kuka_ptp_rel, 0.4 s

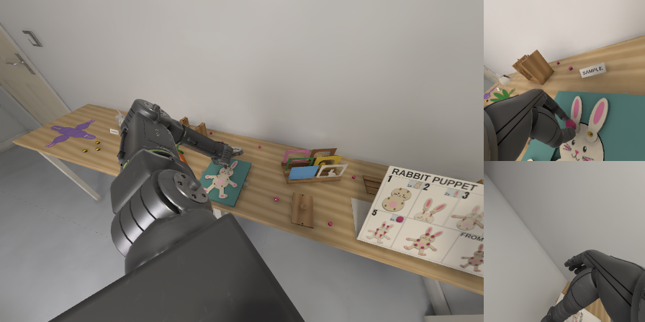R joints 52 72 -23 128 41 -62 129, 541 -279 547, 75 63 -21, 65 -76 5, 81, tips 13 -10 103, 18 89 104, 3 90 105, -11 90 102, -24 88 86. L joints 35 87 -81 96 33 -55 134, 343 596 39, 14 -1 -99, -5 -100 0, 4, tips 13 -27 104, 13 -49 105, 6 -38 55, -8 -35 50, -18 -34 45. Torso joints 758. Base. Head 56 46. Camera 97 67 669, 39 58 -72, 83 -56 0

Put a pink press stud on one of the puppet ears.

L: PTP_REL {A1 -0.19, A2 -0.41, A3 -0.09, A4 -0.48, A5 -0.23, A6 0.22, A7 0.23}
L: GRIP(0.0)
